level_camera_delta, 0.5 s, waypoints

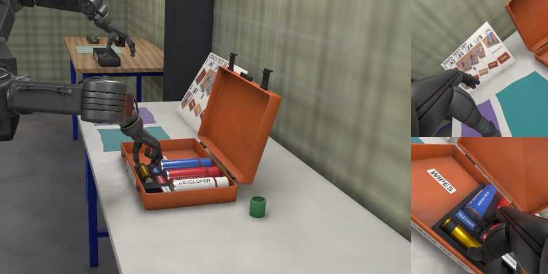R -147 543 1328, -9 100 -3, 93 10 35, 27, tips 13 19 105, 19 59 106, 6 59 106, -9 36 47, -19 35 43. L -293 302 1762, 0 100 0, -90 0 -44, 81, tips 13 11 103, 20 -89 104, 5 -90 105, -8 -33 56, -18 -32 50. Base. Camera 607, 2 32 95, 100 -5 0

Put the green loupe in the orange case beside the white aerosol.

R583466451497524508538t500481500i501520500m500519500r500499506l501498504 L500500500t500500500i500500500m500500500r500500500l500500500 B500500500
